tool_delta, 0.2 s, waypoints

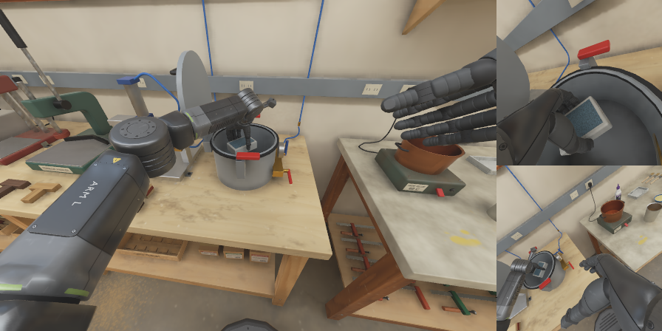R 185 78 197, -68 59 45, 72 38 59, 96, tips 15 -12 123, 21 106 124, 4 106 125, -13 107 122, -28 104 102. L -25 371 603, 8 100 2, 52 -2 -85, 65, tips 15 -6 125, 21 -86 125, 4 -86 125, -13 -85 122, -27 -87 109. Camera 505, 0 64 77, 100 1 0

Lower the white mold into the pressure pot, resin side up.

R499500499500500500500 L496499551500500500485t500479499i500511500m500506499r500503500l500500500
